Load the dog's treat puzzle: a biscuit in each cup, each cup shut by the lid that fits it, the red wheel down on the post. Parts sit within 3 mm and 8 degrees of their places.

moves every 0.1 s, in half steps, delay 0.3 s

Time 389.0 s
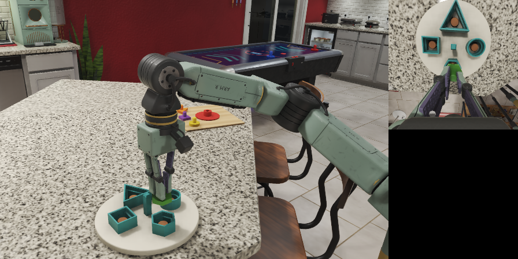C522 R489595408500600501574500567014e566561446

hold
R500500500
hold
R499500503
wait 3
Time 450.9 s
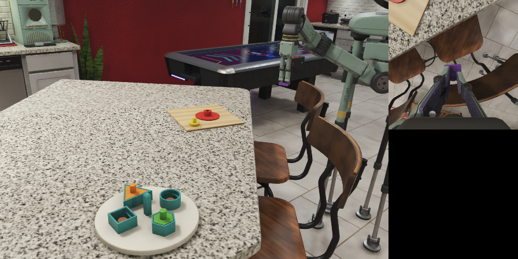C522 R602579600500600500555500583014e655554663

B534519489
B537520488
B540521487
B541523487
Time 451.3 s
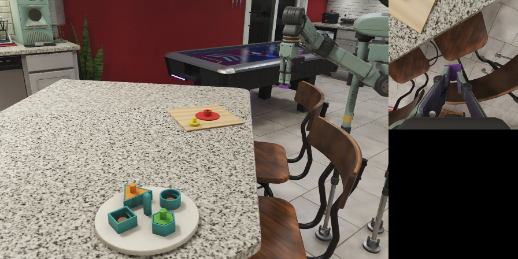C522 R600579591500600500557500582014e655554654

B544525485
B546526485
B550527484
B551528484
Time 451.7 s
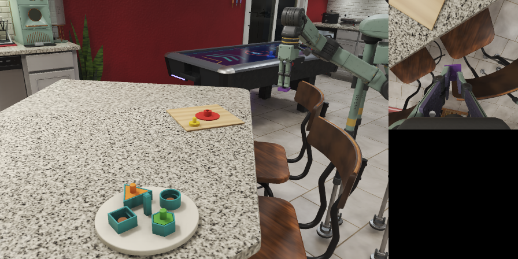C522 R595579576500600500561500579014e653554635

B553529483
B554530482
B556530482
B558532481
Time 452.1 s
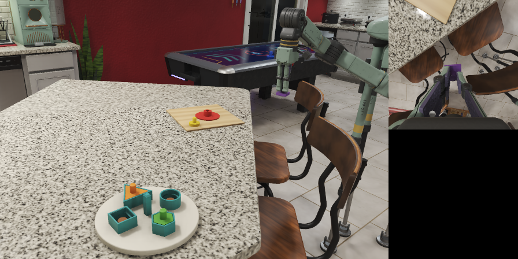C522 R590579561500600500564500576014e651554620

B560533481
B561533480
B563534480
B565535479
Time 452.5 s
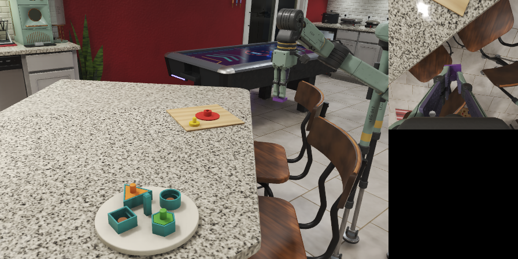C522 R583579543500600500569500573014e647554598

B564535479
B566536479
B566536479
B567537478
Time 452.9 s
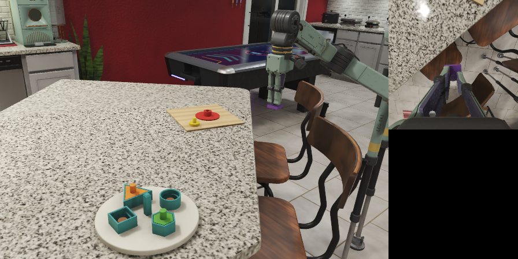C522 R574579523500600500573500568014e641554575

B568537478
B567536479
B566536479
B567537478
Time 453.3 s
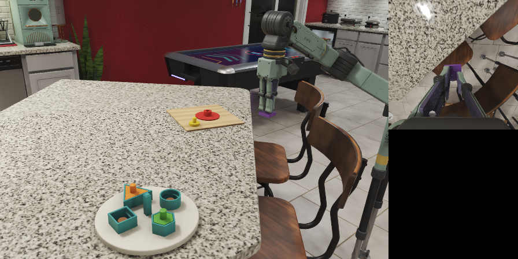C522 R561579500500600500578500563014e631554544

B568537478
B567536478
B567536478
B566536479
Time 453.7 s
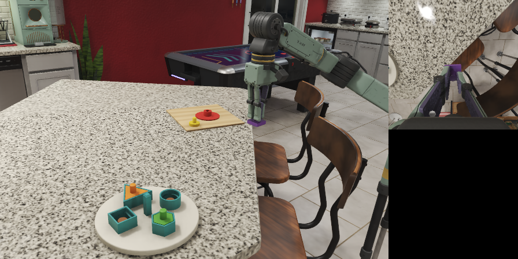C522 R549579481500600500582500558014e621554520

B566536479
B565535479
B562534480
B560533481
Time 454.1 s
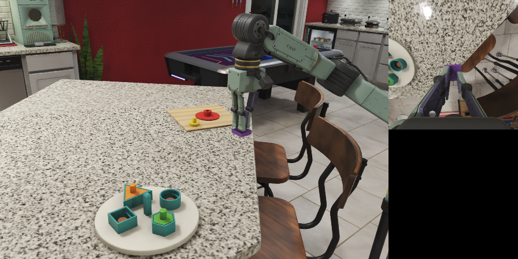C522 R537579465500600500585500553014e613554502

B560533481
B559532481
B556531482
B554530482
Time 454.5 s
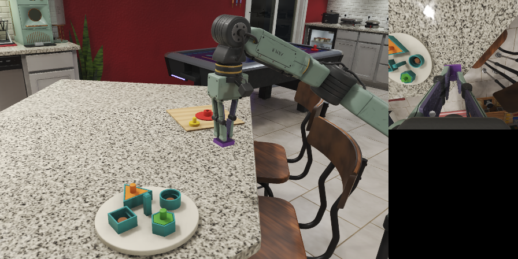C522 R521578446500600500588500547014e598554475

B552529483
B552528483
B549527484
B547526485
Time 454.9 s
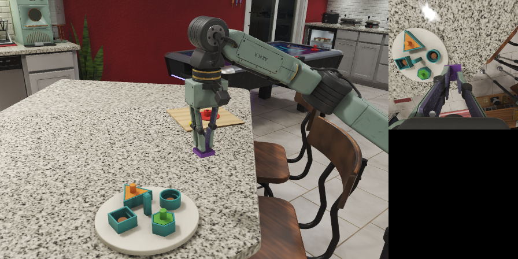C522 R508578432500600500591500542014e587554457

B544524486
B541522487
B538521488
B536520488
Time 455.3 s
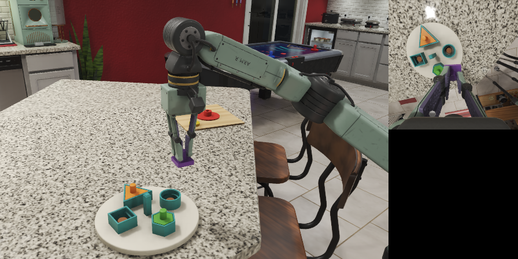C522 R496579421500600500593500538014e576554442

B533519489
B531518490
B528516491
B526514492
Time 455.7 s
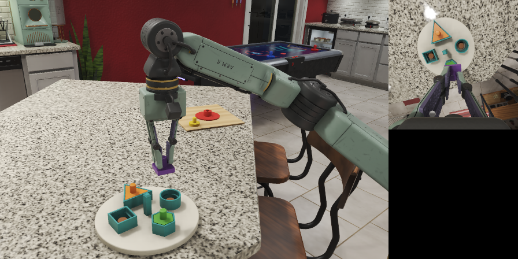C522 R487579412500600500594500535014e567554431

B522512493
B518510494
B515509495
B513507496
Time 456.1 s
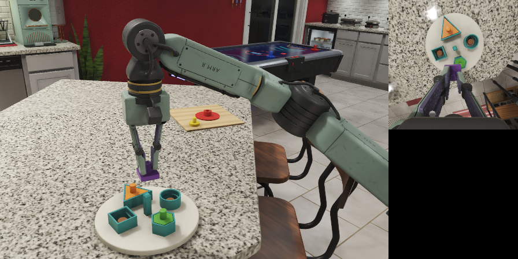C522 R480579406500600500595500532014e560554423

B510505497
B506504498
B503502499
hold
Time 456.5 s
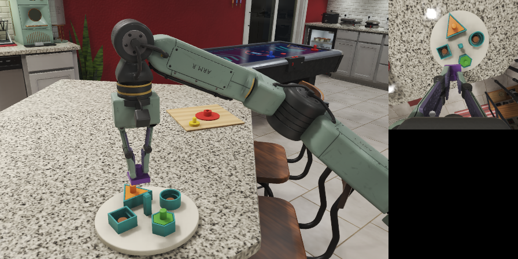C522 R477579404500600500595500531014e558554420

hold
hold
hold
hold
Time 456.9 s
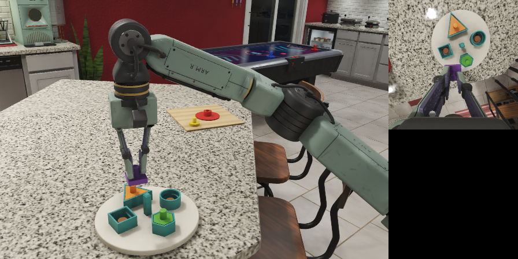C522 R476579403500600500595500531014e557554419

hold
R491512506
R483524511500498500500
R478534515500492500500
R478534515501484502500
